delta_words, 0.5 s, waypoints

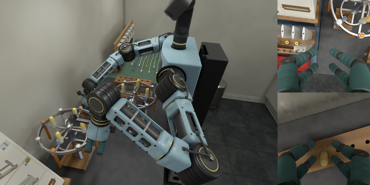R -298 798 812, -18 98 9, 42 0 91, 32, tips 19 -24 131, 19 24 131, -19 24 131, -19 -24 131. L -122 503 344, -20 98 2, 7 -1 100, 23, tips 18 19 131, 19 -19 131, -19 -19 131, -19 20 131. Base. Camera 854, 3 61 79, 100 -4 0

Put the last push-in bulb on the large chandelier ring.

R down 2 tipaway 0 close 13t500507500i500493500m500493500r500507501 L right 0 open 1t500500500i500500500m500500500r500500500 B500500500
